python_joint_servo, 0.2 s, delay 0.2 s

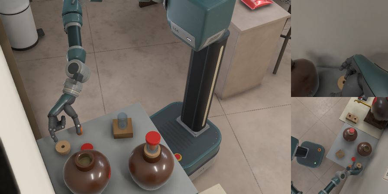R joints 95 29 -116 92 -154 28 -35, 669 57 89, 19 74 -64, 97 -26 -1, 43, tips 15 7 125, 15 86 126, 6 44 74, -10 41 66, -21 39 60. Torso joints 596. Base. Camera 918 738 1059, -44 -50 -75, -77 64 3
arm.servo_j([1.650, 0.511, -2.019, 1.605, -2.693, 0.487, -0.606])
arm.gripper.move(0.043)
arm.move_thumb(0.015, 0.007, 0.125)
arm.move_index(0.015, 0.086, 0.126)
arm.move_middle(0.006, 0.044, 0.074)
arm.move_ring(-0.010, 0.041, 0.066)
arm.move_little(-0.021, 0.039, 0.060)
torso.move(0.596)
base.move(0.000, 0.000, 0.000)

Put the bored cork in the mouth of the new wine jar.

arm.servo_j([1.537, 0.509, -1.950, 1.477, -2.675, 0.403, -0.730])
arm.move_ring(-0.010, 0.040, 0.065)
arm.move_little(-0.021, 0.039, 0.059)
torso.move(0.591)
